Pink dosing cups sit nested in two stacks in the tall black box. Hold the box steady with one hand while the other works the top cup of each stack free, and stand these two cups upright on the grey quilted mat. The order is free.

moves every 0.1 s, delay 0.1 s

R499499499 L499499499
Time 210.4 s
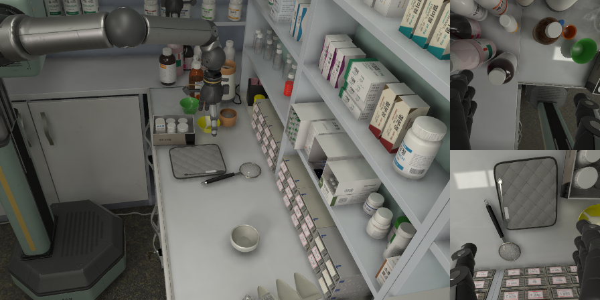C541 R497702517499600500480500598126t500425645i523574647m500574647r477574647e441606474 L453680646499600499520499402126t500576645i523426647m500426647r477426647e382589660

R498500492500503499500 L504496495501499497500t500496500i500504500m500504500r500504500
R496502481499506497500 L513492488503498493500t500495500i500505500m500505500r500505500
R495504470498510495500 L522486480504497489500t500495500i500505500m500505500r500505500
R495506462498513493500 L528483474505496485500i500499500m500499500r500499500
R495506458498514493500 L531482472506495484500t500490503i500505502m500505502r500505502
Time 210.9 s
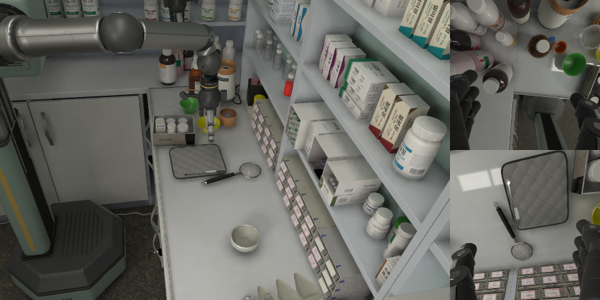C541 R496704508505600497491503600126t500425645i523574647m500574647r477574647e440606466 L461676641512599504524501403122t500571645i523431647m500431647r477431647e383587658

R494506458498515493500 L532482472506494483500t500500499i500502500m500502500r500502500
R495507459498515493500e490502471 L532482473506495483500t500496502i500503501m500503501r500503501
R495507459498515493500 L531482475506495483500t500483503i500508502m500508502r500508502
R494506459497515493500 L532482475506495483500t500501499i500499499m500499499r500499499
R494506459497515493500 L532483474506495484500t500496500i500502500m500502500r500502500
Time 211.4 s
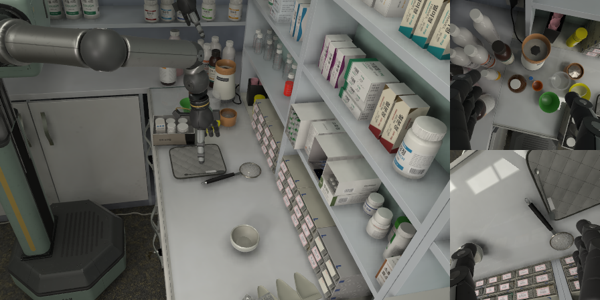C541 R495708485517598490521506598126t500425645i523574647m500574647r477574647e434607447 L481666626540590519535504406107t500561648i523436649m500436649r477436649e388584651

R494506459497515493500 L532483473506495483500t500488501i500506501m500506501r500506501
R494507458497515493500 L532483473506495483500t500507498i500497499m500497499r500497499
R494507458498515492500 L532483474506495483500
R495506460498514493500e487513479 L532483475506495483500t500512497e521500459
R495506459497515493500e488513482 L532483475506495483500
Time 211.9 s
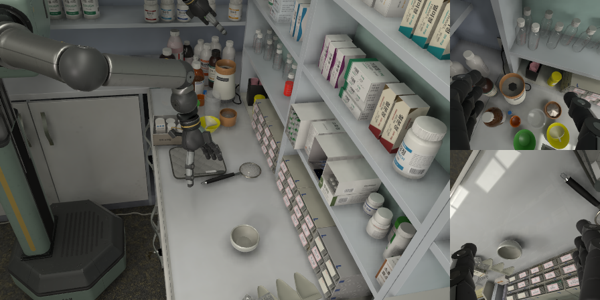C541 R493712461526594480548505587126t500425645i523574647m500574647r477574647e426611432 L500657612563570533545503411113t500565646i523434647m500434647r477434647e399582635

R495506460497515493500e489510485 L532483475507495483500
R494506462497514493500e490505488 L531485477506495484500
R495505466497512493500e490505489 L528486479505496485500
R496503472498510494500 L523487482505496487500
R496503478498509496500 L518490486504497490500
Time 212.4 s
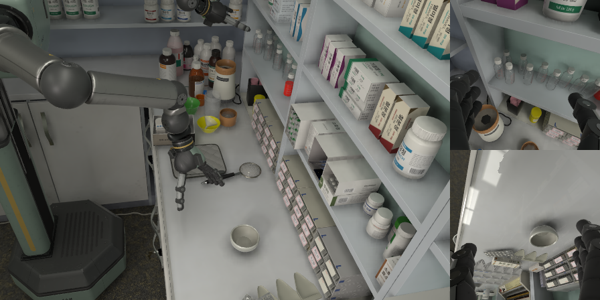C541 R491716440531590468570501572126t500425645i523574647m500574647r477574647e419616422 L519648599576545547553499415118t500568645i523433647m500433647r477433647e409585611

R497501487499506498500 L510494492502498493500
R498499496 L502497498
hold
hold
hold
